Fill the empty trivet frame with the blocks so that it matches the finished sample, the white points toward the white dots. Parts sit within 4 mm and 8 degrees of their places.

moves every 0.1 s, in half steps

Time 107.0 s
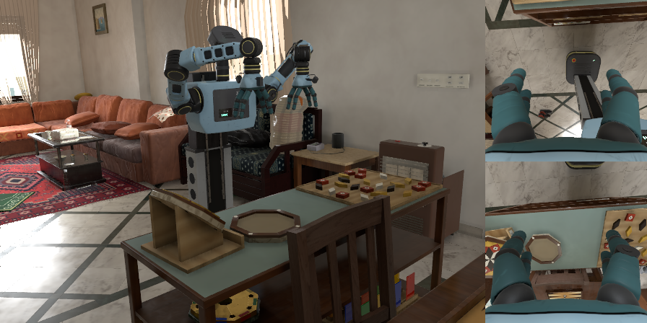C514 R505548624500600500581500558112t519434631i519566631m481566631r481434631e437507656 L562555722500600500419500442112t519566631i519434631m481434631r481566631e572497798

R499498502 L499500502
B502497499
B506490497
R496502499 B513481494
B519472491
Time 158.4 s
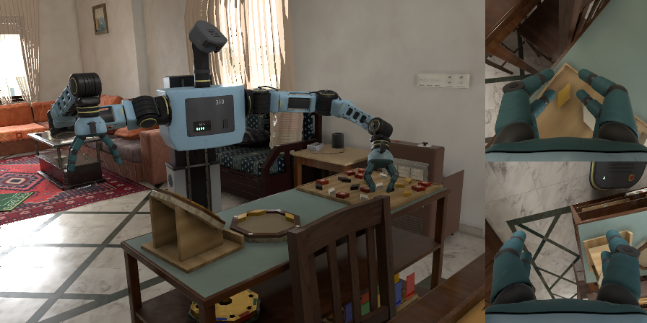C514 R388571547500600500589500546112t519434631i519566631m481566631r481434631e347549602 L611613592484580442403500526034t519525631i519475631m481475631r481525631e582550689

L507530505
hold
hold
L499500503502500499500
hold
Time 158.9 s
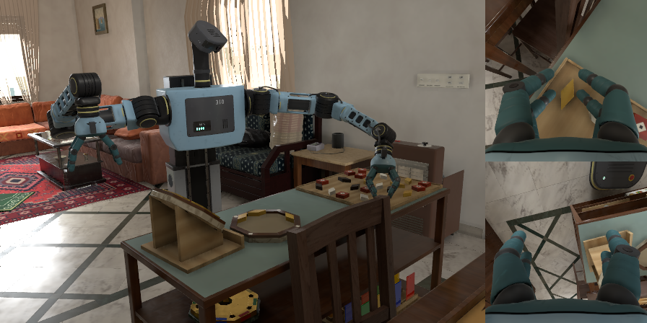C514 R388571547500600500589500546112t519434631i519566631m481566631r481434631e347549602 L612617593482580442405500530034t519525631i519475631m481475631r481525631e582552687

hold
L496502500500496500500
L494504501500494500500
L494514501
L496522502
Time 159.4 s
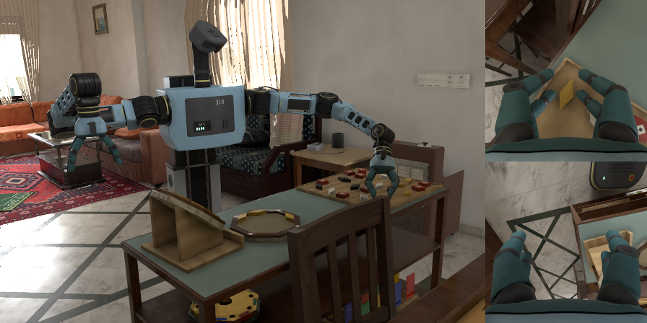C514 R388571547500600500589500546112t519434631i519566631m481566631r481434631e347549602 L611617593483580442404500528034t519525631i519475631m481475631r481525631e582552687

L498526501
L499522503
L499514503
hold
hold
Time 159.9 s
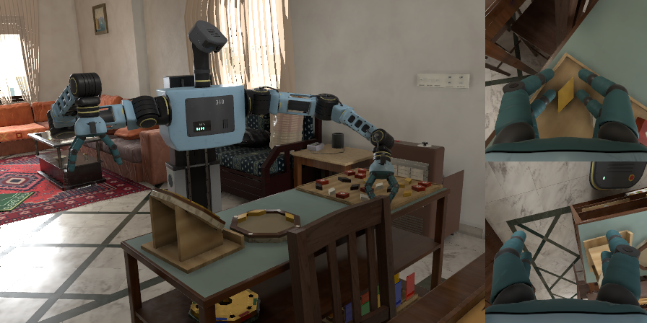C514 R388571547500600500589500546112t519434631i519566631m481566631r481434631e347549602 L611622593483580442404500528034t519525631i519475631m481475631r481525631e582554687

hold
hold
hold
L497498499
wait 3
L499498503t500496500i500505500m500505500r500495500
L502498504
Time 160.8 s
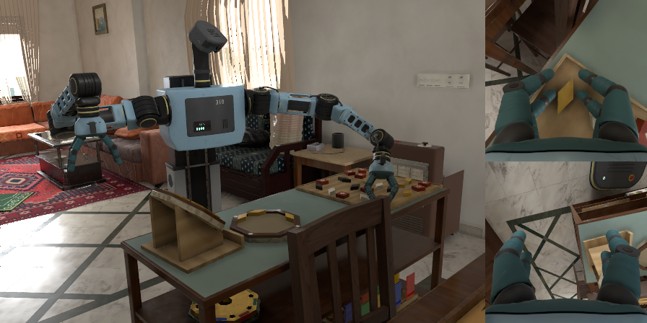C514 R388571547500600500589500546112t519434631i519566631m481566631r481434631e347549602 L611622593483580442404500528034t519525631i519475631m481476631r481525631e582554686

L502498504498498501500t500496500i500505500m500505500r500495500
Lt500496500i500504500m500503500r500496500e501494497
L499500503t500493498i500512496m500512496r500487496
L499498503t500483493i500527488m500527488r500472487
L498492501t500477488i500535479m500537478r500463478
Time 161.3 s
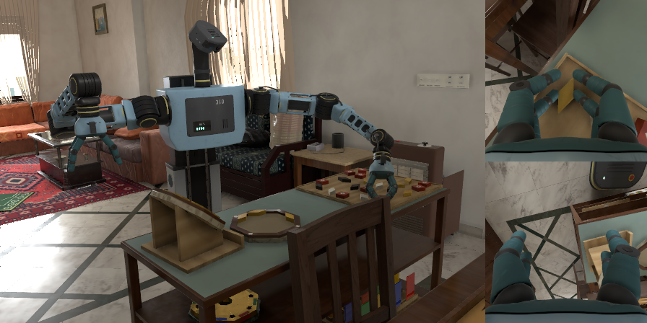C514 R388571547500600500589500546112t519434631i519566631m481566631r481434631e347549602 L611622593483580442404500527015t519517630i519485630m481482631r481518631e582553687

L498482501t500505502i500492503m500500501r500501500
L498468501t500510505
L499460503t500510505i500484507m500499501r500501501
L499468503
Lt500501500
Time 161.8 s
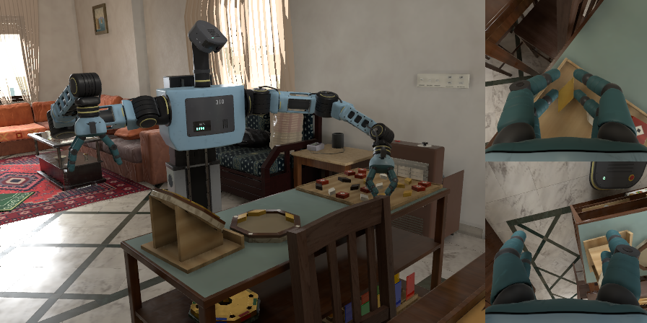C514 R388571547500600500589500546112t519434631i519566631m481566631r481434631e347549602 L611616593484580442404500527019t519518631i519483631m481480632r481520632e582551688

Li500499500m500502499
hold
Lr500498499
Lm500502499
L498496501r500497499
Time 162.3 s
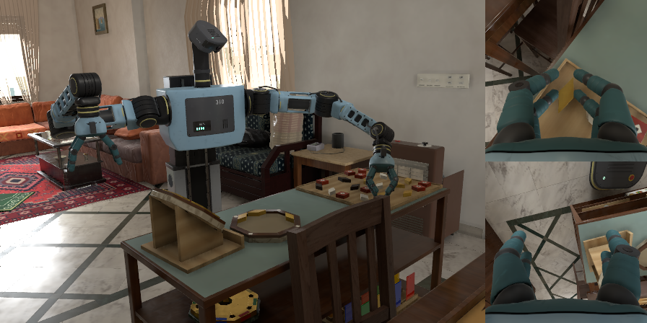C514 R388571547500600500589500546112t519434631i519566631m481566631r481434631e347549602 L611616593483580442404500527020t519518631i519482631m481481631r481520632e582551688

L489486496502498499500
L474478488501494497500r500497499
L447474472500490496500m500503499
L420476458498490496500m500503500
L398480445497492495500r500497499
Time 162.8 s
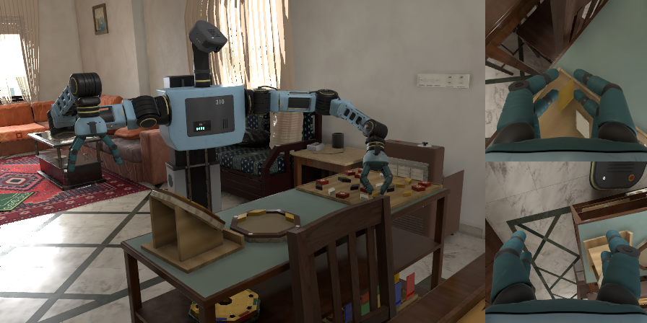C514 R388571547500600500589500546112t519434631i519566631m481566631r481434631e347549602 L605613590487580442403501523020t519518631i519482631m481481631r481519631e582549690

L386486437497494495500
L380490435499494494500m500504499r500496499e502486462
L380490433497494495500e501482446
L380492433497494493500
L380492433497494493500
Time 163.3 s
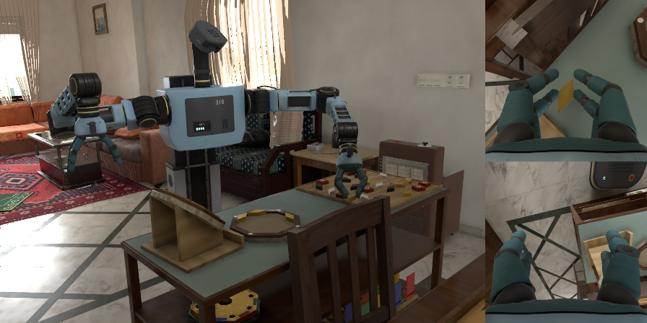C514 R388571547500600500589500546112t519434631i519566631m481566631r481434631e347549602 L581610575494580440402506518020t519518631i519482631m481481631r481519631e582546681

L380492433498494492500m500504499
L380494433499494494500
L380494433497494495500r500496499
L380494435497496493500m500505498
L380496435497496493500e455496397
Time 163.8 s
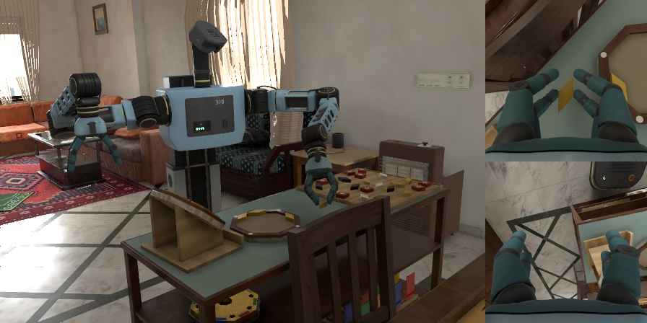C514 R388571547500600500589500546112t519434631i519566631m481566631r481434631e347549602 L552609559502580440402513513020t519518631i519482631m481481631r481519631e577545661

L381498437498498492500
L385504440499498494500r500495499
L395512446499498494500
L422526462
L455534480498498496500
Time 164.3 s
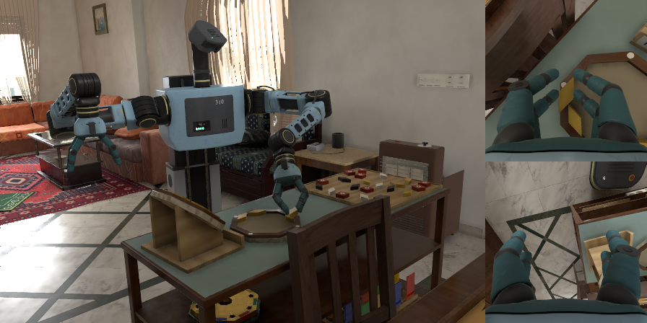C514 R388571547500600500589500546112t519434631i519566631m481566631r481434631e347549602 L528611546508579440402518511020t519518631i519482631m481482631r481519631e565546641

L481526493497498499500m500505499
L496514502
Lr500494498
hold
L501500502
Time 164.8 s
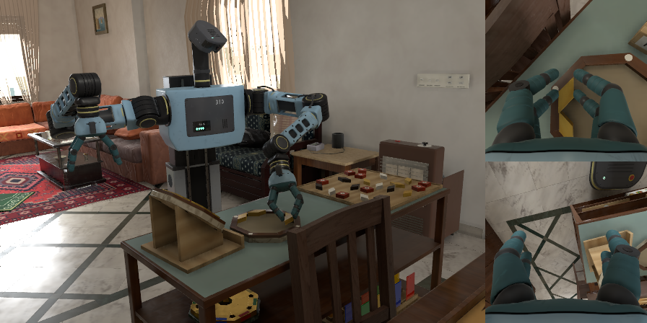C514 R388571547500600500589500546112t519434631i519566631m481566631r481434631e347549602 L526615545509579439402519510020t519518631i519482631m481481631r481519631e563549639

hold
hold
L502502504
L502506504
L502512504
L502518504
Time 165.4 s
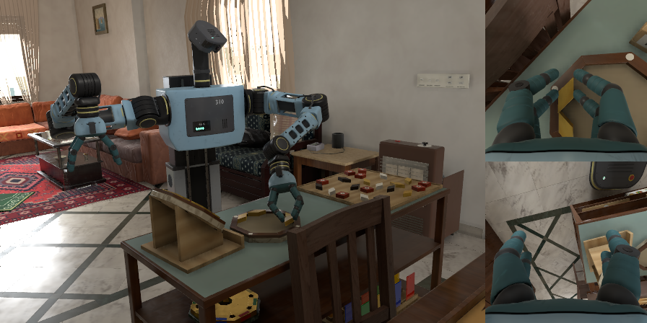C514 R388571547500600500589500546112t519434631i519566631m481566631r481434631e347549602 L526616545508579439402518510020t519518631i519482631m481481631r481519631e563549639

L501520502m500506498
L503518501
Lr500494498
L501506502
L501502502
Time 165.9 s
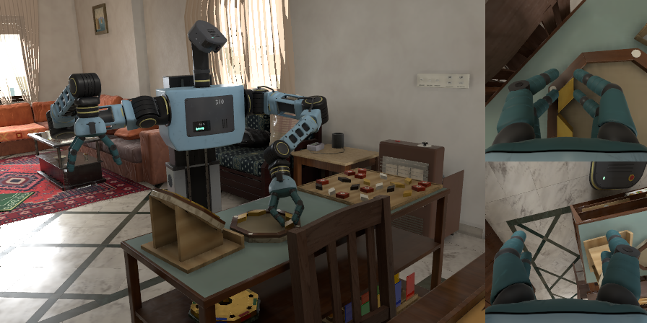C514 R388571547500600500589500546112t519434631i519566631m481566631r481434631e347549602 L526619544508579439402518510020t519518631i519482631m481481631r481519631e562551638

hold
hold
Lt500507500i500493500m500499499r500501499
Lm500498499r500502499
Lm500497499r500503499
L504500503m500497500r500503500
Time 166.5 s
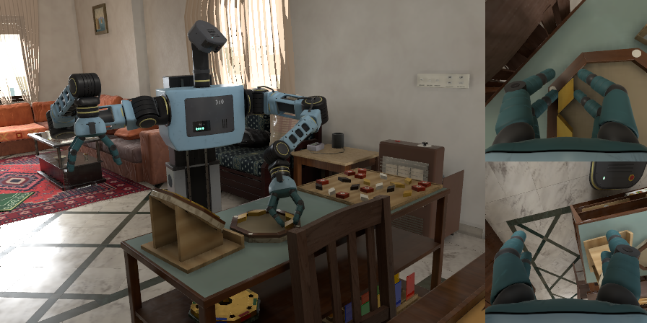C514 R388571547500600500589500546112t519434631i519566631m481566631r481434631e347549602 L526619544509579439402519510031t519524631i519477631m481480630r481520630e562551638

L508498503m500496500r500504500
L510498502m500496501r500505501
L512496501
L512496501r500504501
hold
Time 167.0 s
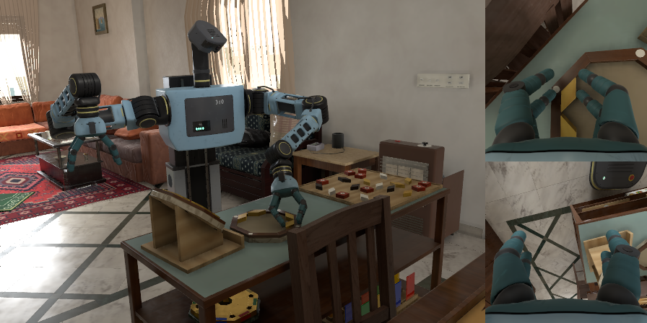C514 R388571547500600500589500546112t519434631i519566631m481566631r481434631e347549602 L528619544508579439402518510034t519525631i519475631m481475631r481525631e563551639

L505498502
L501496502
L499492503
L499476503r500499500
L503462507498498501500
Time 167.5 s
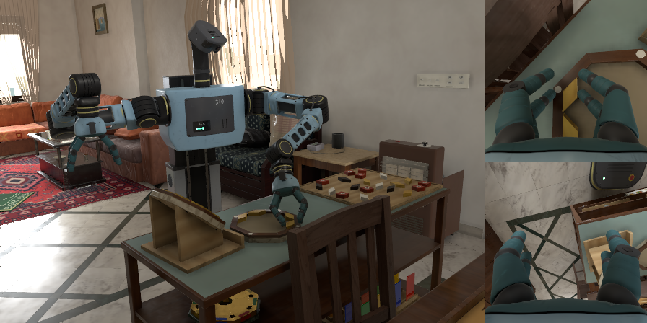C514 R388571547500600500589500546112t519434631i519566631m481566631r481434631e347549602 L528618544508579439402518510034t519525631i519475631m481475631r481527631e563550639

L521454530499494503500r500498500
L544458559500488504500
L566468586500484504500r500499500e559476576
L578480602500484504500e558478594
L583490609503484505500e558490607
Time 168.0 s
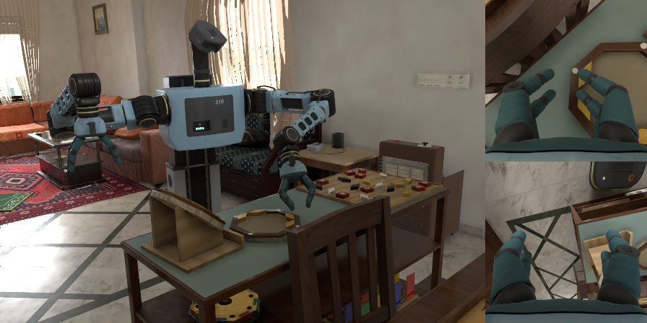C514 R388571547500600500589500546112t519434631i519566631m481566631r481434631e347549602 L538610557512578439401516502034t519525631i519475631m481475631r481525631e573545652

L586496610503484505500e551498615
L586500610503484505500e541496622
L588500611501486506500
L588500611501486506500
L588500611501486506500
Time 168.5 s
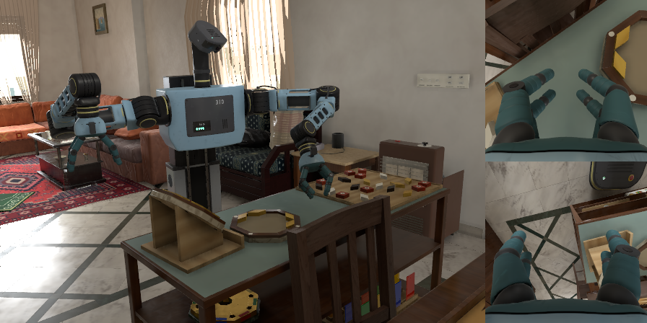C514 R388571547500600500589500546112t519434631i519566631m481566631r481434631e347549602 L557609580515579440401512491034t519525631i519475631m481475631r481525631e582545679

L588500611500484504500
L588500609500486504500
L588502609500486504500
L588502609500486504500
L588502611500484504500
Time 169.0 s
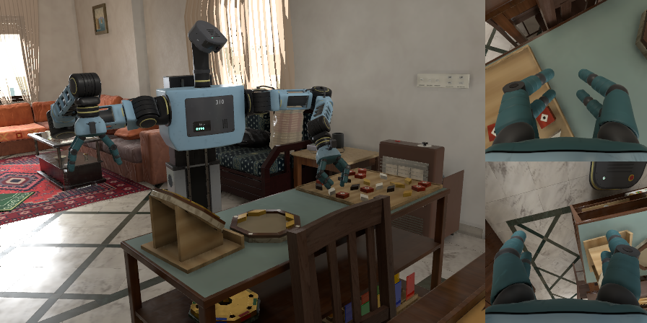C514 R388571547500600500589500546112t519434631i519566631m481566631r481434631e347549602 L576609604518579441402508481034t519525631i519475631m481475631r481525631e578548710

L588500611500484504500
L588500609500486504500e440516597
L588500609500486504500
L587502607500486504500
L588504609500484504500
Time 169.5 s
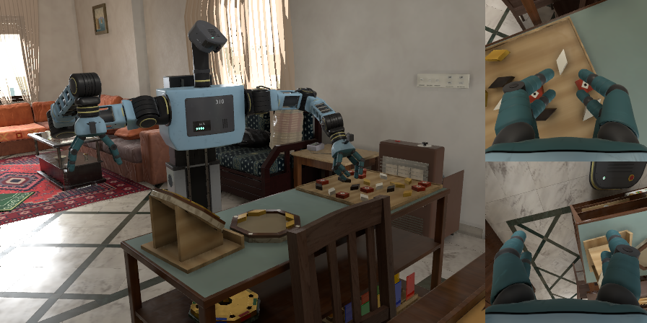C514 R388571547500600500589500546112t519434631i519566631m481566631r481434631e347549602 L596609627521579443405504470034t519525631i519475631m481475631r481525631e565550731

L588506609500484504500e448504554
L585508608500484504500e455508541
L582512603498482505500e464510531
L574520595499482503500e471510523
L556530571499484503500e485504511
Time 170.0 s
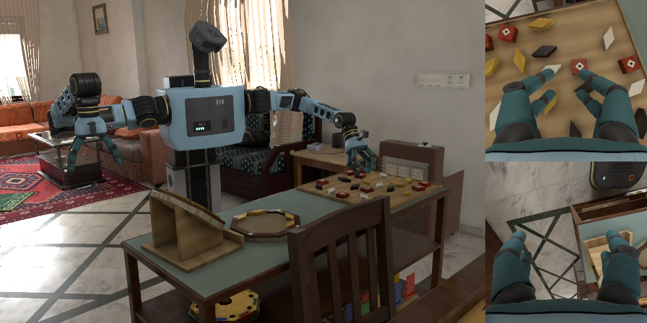C514 R388571547500600500589500546112t519434631i519566631m481566631r481434631e347549602 L614611650525580445409500459034t519525631i519475631m481475631r481525631e556552740

L532534544500488500500e496502502
L515526522
hold
hold
hold
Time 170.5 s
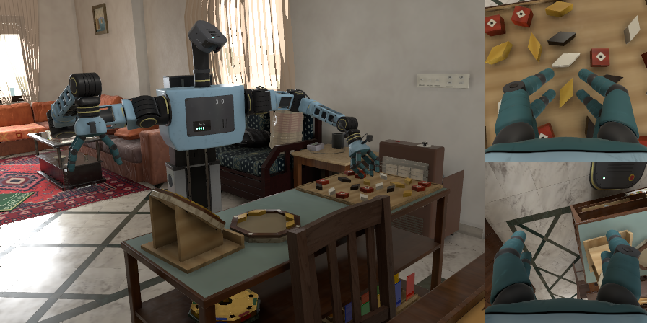C514 R388571547500600500589500546112t519434631i519566631m481566631r481434631e347549602 L619616656527580446411500454034t519525631i519475631m481475631r481525631e555552741

hold
L499502498
L500506496500502500500
L500516496
L501526497
L500528500
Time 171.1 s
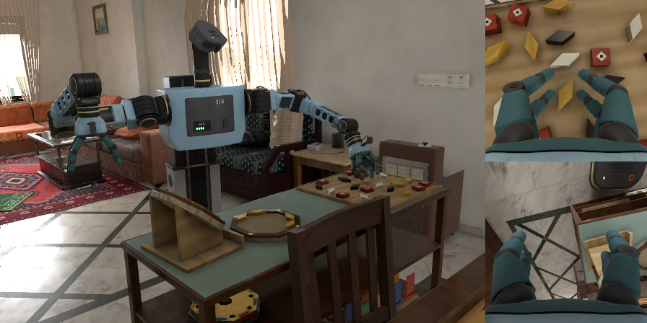C514 R388571547500600500589500546112t519434631i519566631m481566631r481434631e347549602 L619619655527580446411500455034t519525631i519475631m481475631r481525631e556552740

L499524503
L499516503
hold
L498502501
hold
hold
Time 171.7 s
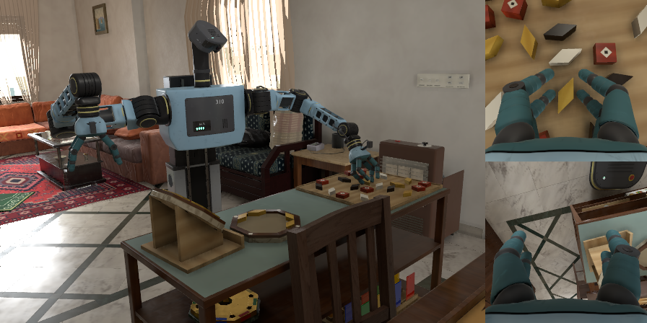C514 R388571547500600500589500546112t519434631i519566631m481566631r481434631e347549602 L619622655527580446411500455034t519525631i519475631m481475631r481525631e557552739

Lt500496500i500505500m500505500r500495500
L499498503
Lt500496500i500505500r500495500
Lt500496500i500504500m500504500r500496500
Lt500497499i500506498m500506498r500494498
